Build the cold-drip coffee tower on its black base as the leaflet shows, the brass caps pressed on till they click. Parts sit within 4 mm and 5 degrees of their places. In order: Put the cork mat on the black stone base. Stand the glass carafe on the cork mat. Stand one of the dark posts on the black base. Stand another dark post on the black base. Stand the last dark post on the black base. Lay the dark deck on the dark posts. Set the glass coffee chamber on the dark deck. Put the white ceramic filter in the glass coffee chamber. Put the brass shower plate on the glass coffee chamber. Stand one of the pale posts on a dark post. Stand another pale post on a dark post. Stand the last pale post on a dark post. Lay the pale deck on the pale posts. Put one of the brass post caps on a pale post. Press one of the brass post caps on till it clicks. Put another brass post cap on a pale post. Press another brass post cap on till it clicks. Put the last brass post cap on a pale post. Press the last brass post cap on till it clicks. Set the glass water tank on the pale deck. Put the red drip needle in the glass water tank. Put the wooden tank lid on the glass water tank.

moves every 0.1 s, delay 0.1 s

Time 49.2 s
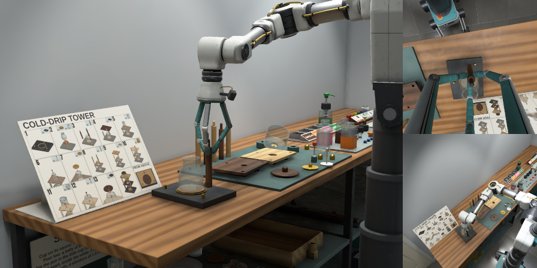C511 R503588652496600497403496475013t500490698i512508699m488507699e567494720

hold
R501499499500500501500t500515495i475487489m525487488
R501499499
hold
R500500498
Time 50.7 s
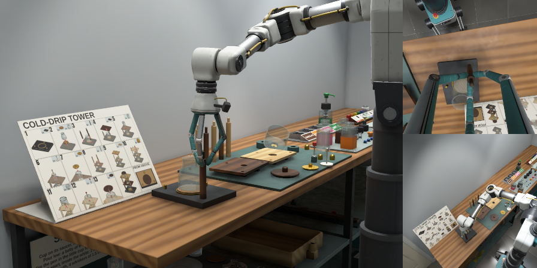C511 R499596648496600498403496475013t500489699i513508699m488507699e563498713

Ri474488488m526488488
Rt500512496i480491492m520491492
Rt500504499i493497498m507497498
Rt500499500i501500500m499500500
Rt500499500i501500500m499500500
Rt500498500i501501500m499501500
Rt500498500i501501500m499501500
Rt500493500i504503500m495503500
Rt500491500i506503500m494503500
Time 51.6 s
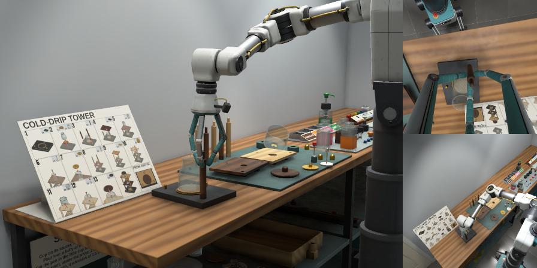C511 R499596648496600498403496475019t500486699i515509699m486509699e563498713

Ri504502500
hold
R501496499t500499500
R501485499
R500473499
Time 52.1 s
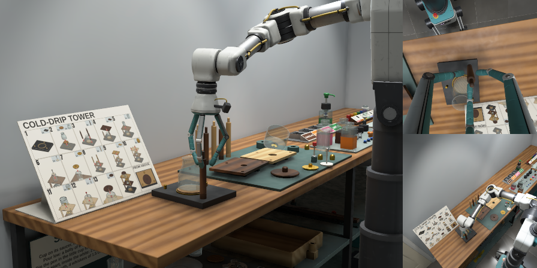C511 R499596648496600498403496475033t500477699i520512699m480512699e563498713

R500465499
R501464499
R501471502
R501480508
R501490521500499500500
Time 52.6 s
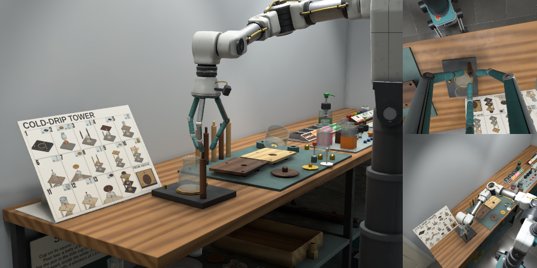C511 R499583648496600498403496475033t500477699i520512699m480512699e563492716

R501496534501498499500e513492519
R501498548501498499500e519493525
R501498556501498499500e522493527
R502499561500497499500e526495529
R503499562
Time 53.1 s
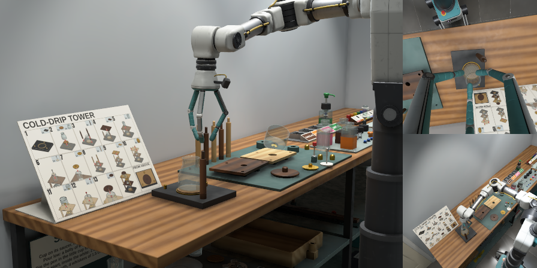C511 R500581665497600498404496473033t500477699i520512699m480512699e570489725

R502499562501497500500
R502498562501497500500
R502498561501497499500
R502498562501497499500e521495517
R501499562e518496514
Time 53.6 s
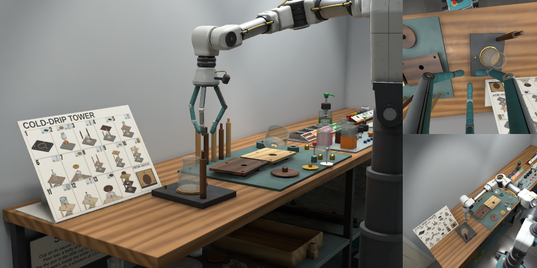C511 R500581693498600498405497469033t500477699i520512699m480512699e582487736

R501498562501498500500e518497513
R502498562501497500500e515499511
R502499562501497499500e512499508
R502499562501497499500
R502498562
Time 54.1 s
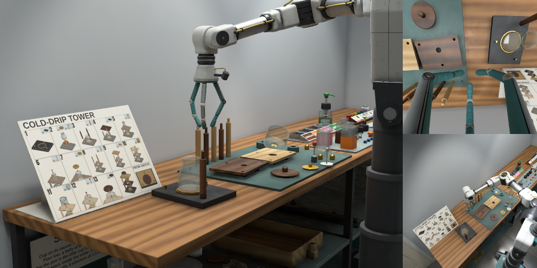C511 R501581722499600499407498464033t500477699i520512699m480512699e590486742

R502498562501497500500
R502498561501497500500
R502500559501497500500e497503498
R502503554e491503495
R502506541502498500500e492506495
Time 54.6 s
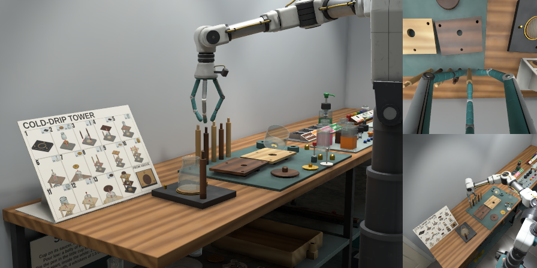C511 R502581751500600499408499460033t500477699i520512699m480512699e592487743

R501508528e490507494
R501506513501499500500e493508495
hold
R501499499
hold
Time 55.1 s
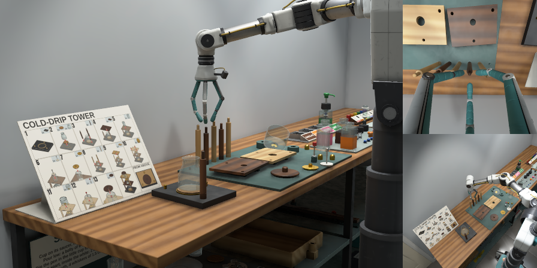C511 R502584763500600499409500459033t500477699i520512699m480512699e589488741

hold
R501508499
R500518499501500500500
R500526499
R501528499
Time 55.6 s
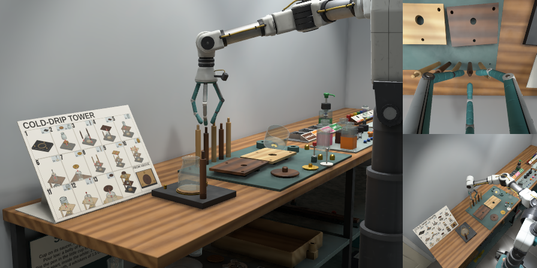C511 R502587764500600500409500459033t500477699i520512699m480512699e589490741

R501526499
R501523498
R501514498
hold
R501500498
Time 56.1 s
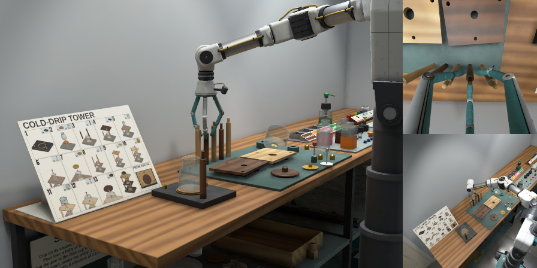C511 R502598764500600500409500459033t500477699i520512699m480512699e587497738

hold
hold
Rt500504500i496497500m504497500
hold
Ri496497500m504498500
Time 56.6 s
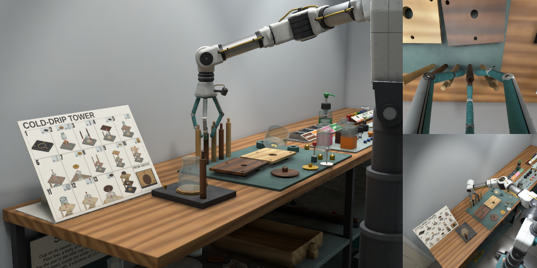C511 R502599764500600500409500459029t500479699i518510699m482510699e587497738

Rt500504500i496498500m504498500
Ri496498500m504498500
Rt500504500i496498500m504498500
Rt500504501i496498500m504498500
Rt500499500i499499499m501499499
Rt500506497i490494496m510494496
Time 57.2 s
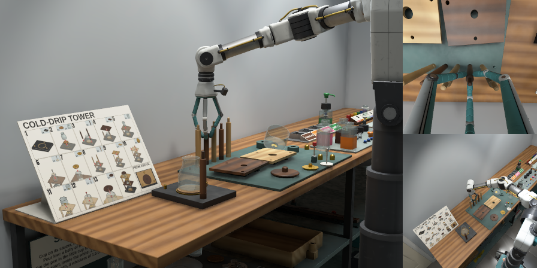C511 R502599764500600500409500459017t500485700i513508700m487508700e587497738

Rt500514494i481489492m519489492
Rt500519493i476487489m524487489
hold
R501494498t500517494
R501486498i477486490
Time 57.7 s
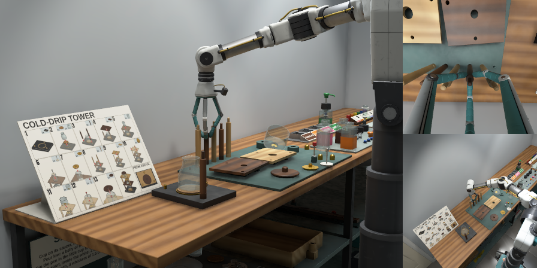C511 R502599764500600500409500459014t500486698i511507699m489506699e587497738

R501480499e500489503
R501478499
R501482498
hold
R501495498
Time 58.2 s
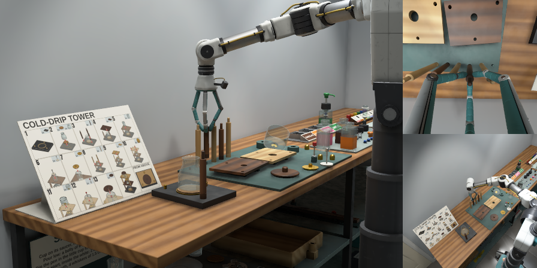C511 R502592764500600501409500459014t500486698i512507699m489506699e588492740

hold
hold
R502486496
R502475491
R504470481
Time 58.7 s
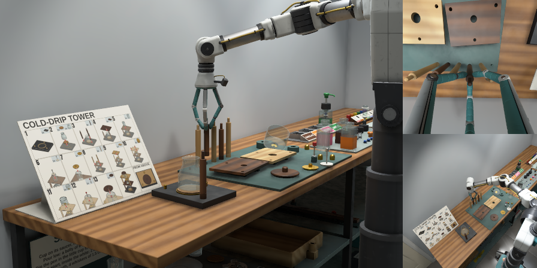C511 R502589763500600500409500459014t500486698i512507699m489506699e588492740

R507475470
R507483466
R506490468
R504496469e503497502
R503499467e499498500
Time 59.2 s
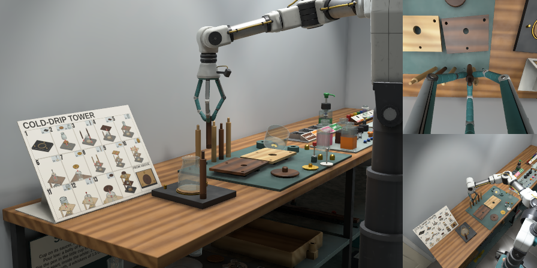C511 R504581751500600501409500459014t500486698i512507699m489506699e594487744

R502502459e498499499
R501503451499500500500e497502498
R500504452e495503497
R498502459
R497502467
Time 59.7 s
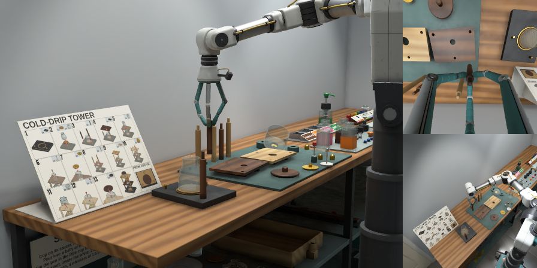C511 R504582733500600500409500459014t500486698i512507699m489506699e593486744

R496501469
R493502461
R488503452
R483504446e475506481
R481504448e471503478
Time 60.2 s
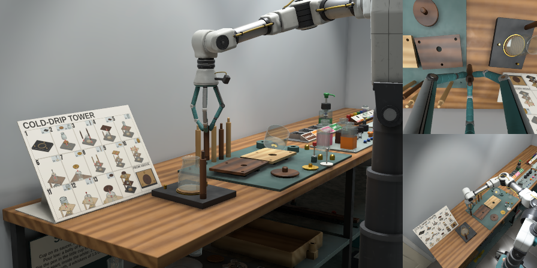C511 R501584716500600500409500459014t500486698i512507699m489506699e588487741

R483503458
R486502468499500500500
R486501473i477485489m522487490
R483502471
R476503463
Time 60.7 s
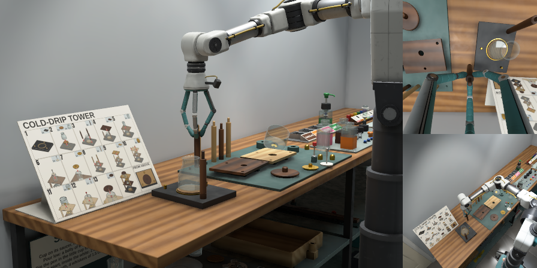C511 R493586699500600499409500459014t500486698i512506699m489506699e577489732

R468503457
R462504454e463507454
R460504456
R464503463
R473502472500500501500
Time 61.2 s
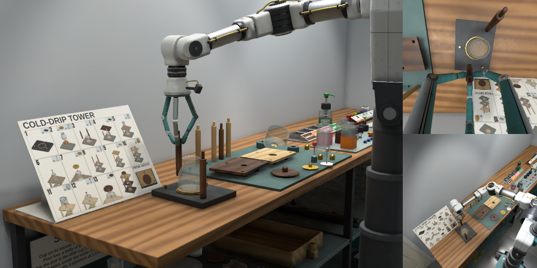C511 R477588681501600499409500459014t500486698i512506699m489506699e563492715

R484500484
R494499493
hold
hold
hold
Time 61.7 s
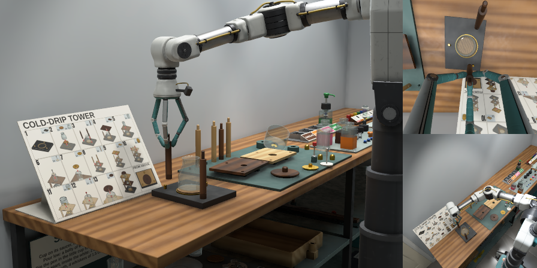C511 R472588676500600499409499459014t500486698i512506699m489506699e557494705

hold
hold
R500499499
hold
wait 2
R497503493
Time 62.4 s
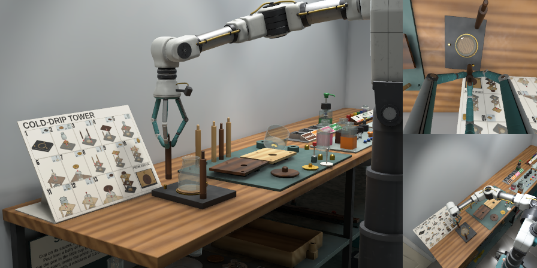C511 R471588676500600499409499459014t500486698i512506699m489506699e557494705

R493507488
R493511487
R495512491501500500500
R498514496
R500514498
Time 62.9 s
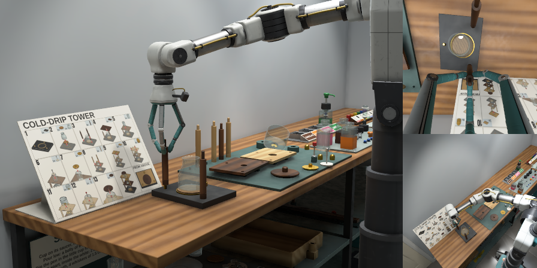C511 R469593673500600499409500459014t500486698i512506699m489506699e555497700

hold
R501503499
R501500499
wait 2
Rt500508497i488492495m511494496
Rt500499500i500500501m500500501
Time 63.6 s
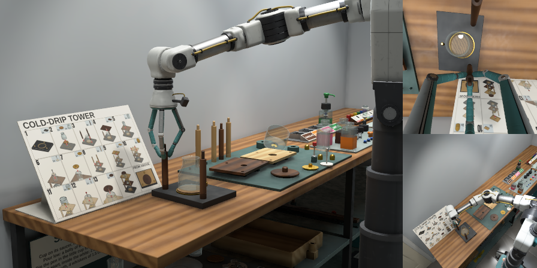C511 R469596673500600499409500459015t500485698i512506699m488506699e555499698

Ri501500500m499500500
Rt500499500i501501500m499501500
Rt500499500i501501499m499501499
Rt500498500i502501500m498501500
Rt500493500i506504500m494504500
Rt500494501
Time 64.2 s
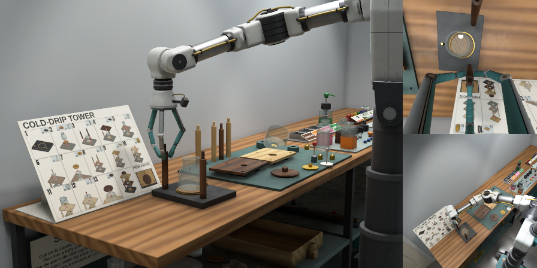C511 R469596673500600499409500459021t500482698i515508699m486508699e555499698

Rm495503500
hold
R501491499
R501477499e499486505
R501461499e499477509
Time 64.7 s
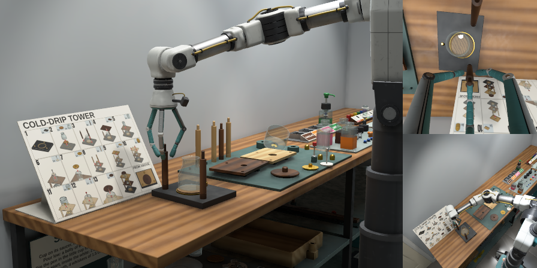C511 R469595673500600499409500459033t500477699i520512699m480512699e555499698

R501448499e500471511
R503443501e503470514
R505444507e504471515
R508452515e507475518
R510461521
